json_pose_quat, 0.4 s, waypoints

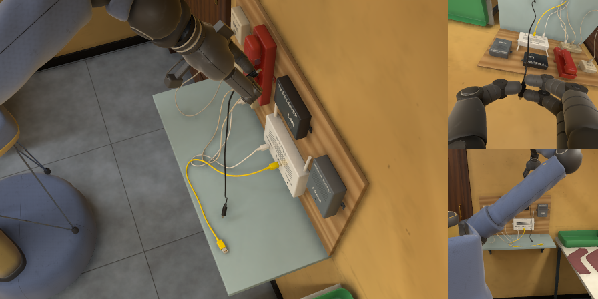R 377 -834 540, 51 -27 -82, 39 92 -6, 3, tips 0 -14 158, 15 11 159, -15 11 160. Base. Camera -102 -1177 1238, 41 34 -85, 64 -77 0
{"arm": {"position": [0.377, -0.834, 0.540], "rotation": [0.289, 0.183, 0.936, -0.088], "gripper": 0.003, "thumb": [0.000, -0.014, 0.158], "index": [0.015, 0.011, 0.159], "middle": [-0.015, 0.011, 0.160]}, "base": [0.000, 0.000, 0.000]}

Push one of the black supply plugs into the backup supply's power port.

{"arm": {"position": [0.416, -0.844, 0.523], "rotation": [0.289, 0.181, 0.936, -0.089], "gripper": 0.000, "thumb": [0.000, -0.009, 0.155], "index": [0.015, 0.007, 0.158], "middle": [-0.015, 0.006, 0.157]}}
